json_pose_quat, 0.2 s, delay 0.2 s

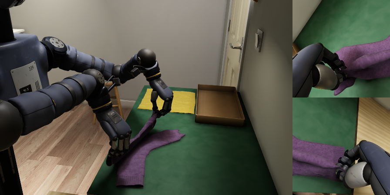R 465 -78 892, -19 5 -98, 95 -24 -20, 0, tips 16 44 121, 21 58 125, 5 57 124, -12 53 122, -27 55 110. L 530 205 890, -20 5 -98, -95 24 21, 0, tips 16 -44 122, 20 -57 126, 4 -55 124, -12 -50 122, -28 -52 109. Base. Camera 738 -728 1360, -24 89 -39, 96 27 1
{"right": {"position": [0.465, -0.078, 0.892], "rotation": [0.081, -0.784, -0.612, 0.061], "gripper": 0.000, "thumb": [0.016, 0.044, 0.121], "index": [0.021, 0.058, 0.125], "middle": [0.005, 0.057, 0.124], "ring": [-0.012, 0.053, 0.122], "little": [-0.027, 0.055, 0.110]}, "left": {"position": [0.530, 0.205, 0.890], "rotation": [0.066, 0.611, -0.784, -0.081], "gripper": 0.000, "thumb": [0.016, -0.044, 0.122], "index": [0.020, -0.057, 0.126], "middle": [0.004, -0.055, 0.124], "ring": [-0.012, -0.050, 0.122], "little": [-0.028, -0.052, 0.109]}, "base": [0.000, 0.000, 0.000]}

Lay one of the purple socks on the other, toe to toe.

{"right": {"position": [0.507, -0.088, 0.847], "rotation": [0.103, -0.781, -0.611, 0.078], "thumb": [0.017, 0.053, 0.118], "index": [0.021, 0.050, 0.123], "middle": [0.004, 0.055, 0.123], "ring": [-0.012, 0.054, 0.122]}, "left": {"position": [0.573, 0.195, 0.845], "rotation": [0.081, 0.609, -0.782, -0.101], "thumb": [0.017, -0.054, 0.119], "index": [0.020, -0.047, 0.122], "middle": [0.004, -0.052, 0.123], "little": [-0.027, -0.052, 0.109]}}
